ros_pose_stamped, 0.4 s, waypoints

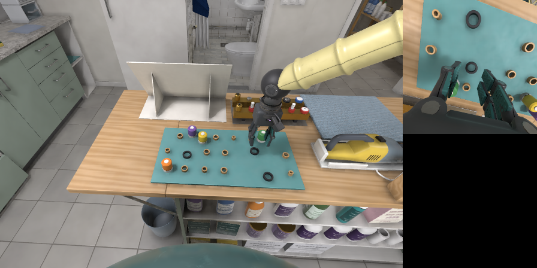R 619 -241 86, 0 0 -100, 8 100 0, 47. Base. Camera 131 -4 621, 70 -3 -72, -4 -100 0
pose: {position: {x: 0.6188, y: -0.2411, z: 0.0865}, orientation: {x: 0.040, y: 0.999, z: -0.001, w: 0.000}}
gripper: {position: 0.0471}
base: {forward: 0.0000, left: 0.0000, turn_left: 0.000}

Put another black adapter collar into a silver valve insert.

pose: {position: {x: 0.6181, y: -0.2361, z: 0.0330}, orientation: {x: 0.040, y: 0.999, z: 0.000, w: 0.000}}
base: {forward: 0.0001, left: 0.0000, turn_left: 0.000}
